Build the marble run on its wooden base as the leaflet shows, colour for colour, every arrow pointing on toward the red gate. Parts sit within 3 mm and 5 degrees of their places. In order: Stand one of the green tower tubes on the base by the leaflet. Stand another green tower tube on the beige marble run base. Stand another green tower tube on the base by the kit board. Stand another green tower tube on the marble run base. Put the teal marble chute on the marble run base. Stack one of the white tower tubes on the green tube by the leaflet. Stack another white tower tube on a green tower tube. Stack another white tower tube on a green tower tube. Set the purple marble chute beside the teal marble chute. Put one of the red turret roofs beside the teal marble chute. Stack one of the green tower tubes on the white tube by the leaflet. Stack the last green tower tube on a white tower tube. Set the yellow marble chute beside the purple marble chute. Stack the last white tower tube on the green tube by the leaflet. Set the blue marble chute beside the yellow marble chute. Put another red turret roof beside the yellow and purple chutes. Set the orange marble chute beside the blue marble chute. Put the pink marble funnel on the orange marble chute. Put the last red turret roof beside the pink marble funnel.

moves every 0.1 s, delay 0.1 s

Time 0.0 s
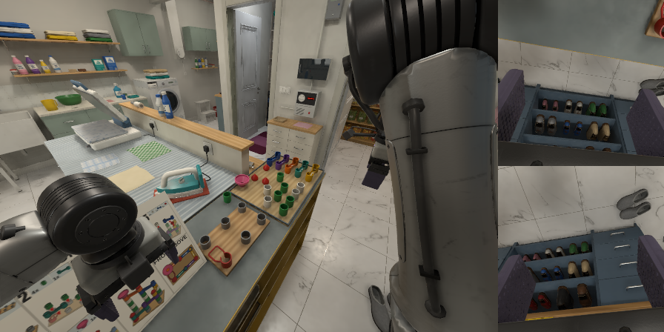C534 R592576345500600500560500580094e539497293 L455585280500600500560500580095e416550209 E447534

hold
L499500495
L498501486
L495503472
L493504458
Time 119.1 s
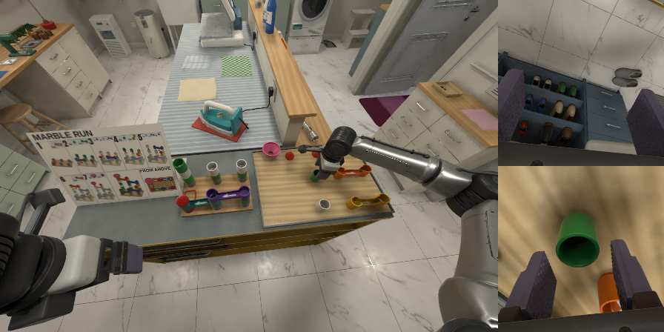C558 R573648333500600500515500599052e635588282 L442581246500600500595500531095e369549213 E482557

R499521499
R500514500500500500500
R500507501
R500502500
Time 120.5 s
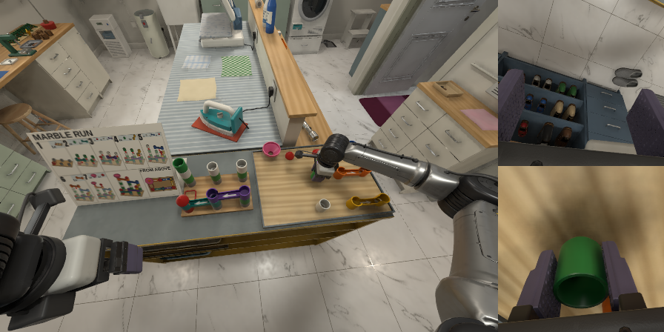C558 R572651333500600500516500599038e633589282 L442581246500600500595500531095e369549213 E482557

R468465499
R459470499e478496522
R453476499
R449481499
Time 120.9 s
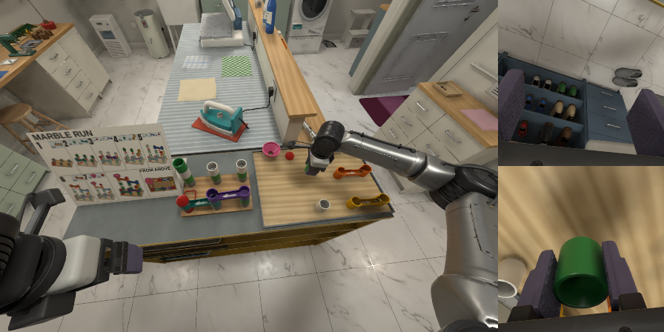C558 R557636333500600500516500599038e625588291 L442581246500600500595500532095e369549213 E482557

R447485498
R447487498
R448487499
R448487499
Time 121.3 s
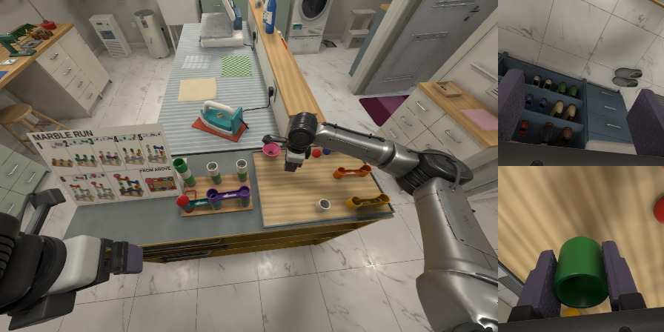C558 R534630332500600500516500599038e607590302 L442581246500600500595500531095e369549213 E482557

R447487498
R446488498e453495517
R447488498
R448487499
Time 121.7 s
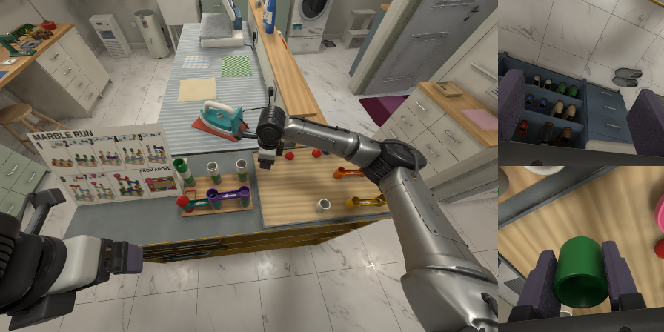C558 R511624331500600500516500599038e586588309 L442582246500600500595500532095e369549213 E482557

R448487498
R447487498
R447488498
R448490499
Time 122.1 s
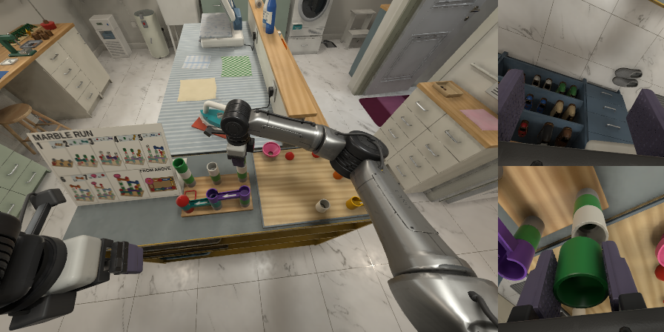C558 R488619330500600499516501599038e563586311 L442582246500600500595500531095e369549213 E482557

R452497499
R460504498
R475509499
R490511500
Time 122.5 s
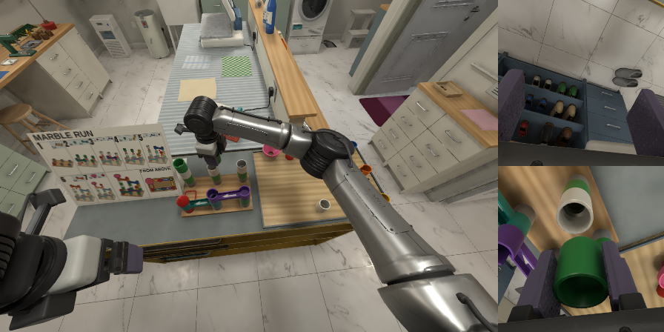C558 R468618329500600499516501599038e546585309 L442582246500600500595500531095e369549213 E482557

R498508500
hold
hold
R500505501
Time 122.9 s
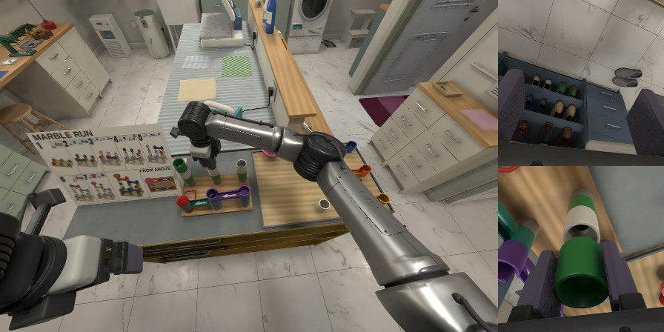C558 R467621329500600500515500599038e545586309 L442582246500600500595500531095e369549213 E482557

R500511501
R500513500
R500511499e502502500
R500509500
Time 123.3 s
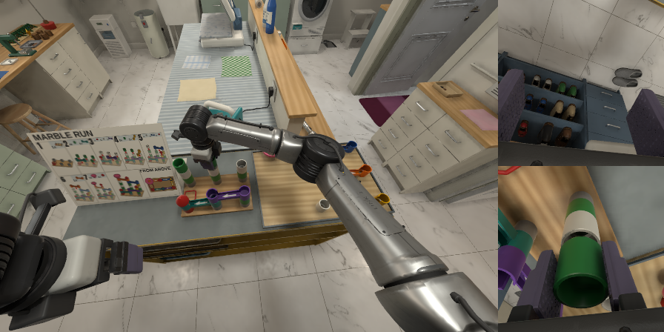C558 R467625329500600500515500599038e546587309 L442582246500600500595500531095e369549213 E482557

R500507501
R500505500
hold
hold
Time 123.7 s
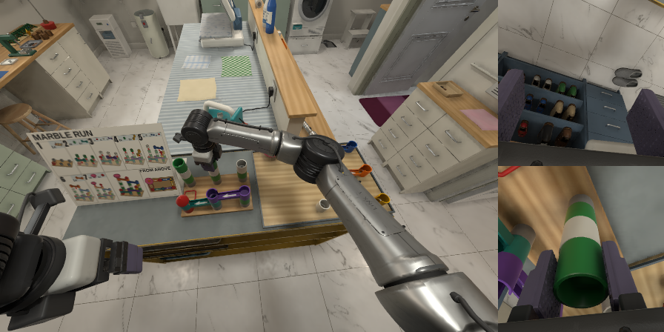C558 R467627329500600500515500599038e546588308 L442581246500600500595500531095e369549213 E482557

R500500500
hold
hold
hold
R500500500500500500514
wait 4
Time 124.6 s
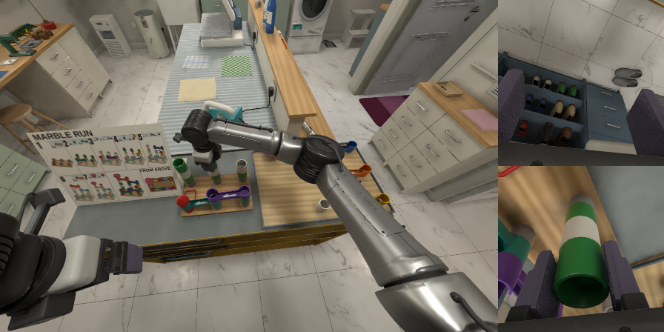C558 R467627329500600500515500599050e546588308 L442581246500600500595500531095e369549213 E482557

hold
hold
hold
R500492500
R502483499
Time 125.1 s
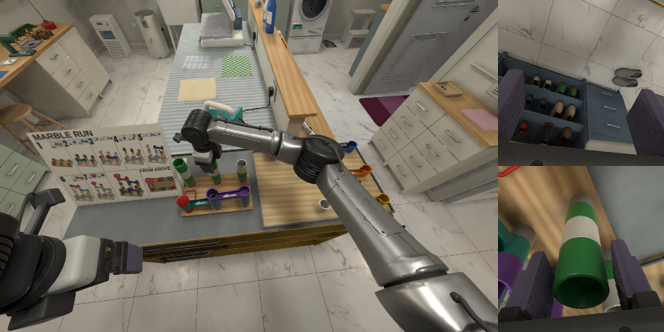C558 R467626329500600500515500599052e546587309 L442581246500600500595500531095e369549213 E482557

R510471498
R521466497500499500490
R536476496
R547492493500498500500e550494506
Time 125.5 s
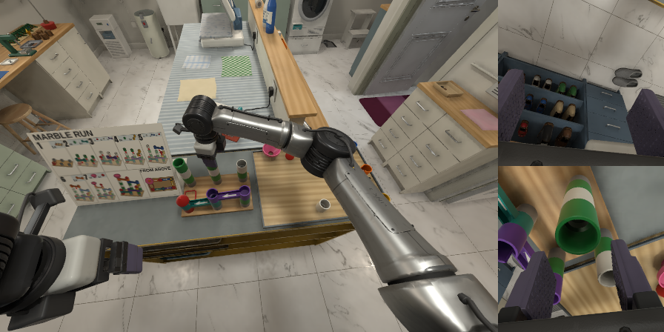C558 R476614328500600500515500599052e555583311 L442581246500600500595500531095e369549213 E482557

R553504491e556493504
R555510491499498500500e556497500
R555512492499497499500e556505495
R555511492499497500500
